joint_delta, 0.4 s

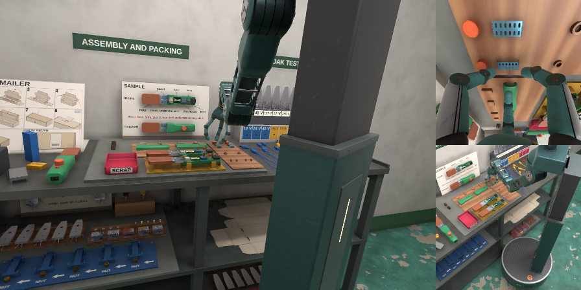R joints 38 33 77 -2 -75 -158, 515 -307 58, 9 19 -98, -56 82 11, 53, tips 0 -35 153, 30 18 152, -30 18 152. Torso joints 666. Base. Camera -313 537 357, 67 -70 -27, -70 -71 8

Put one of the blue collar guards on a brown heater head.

R499495465499541503499t500500500i500500500m500500500 B500500500
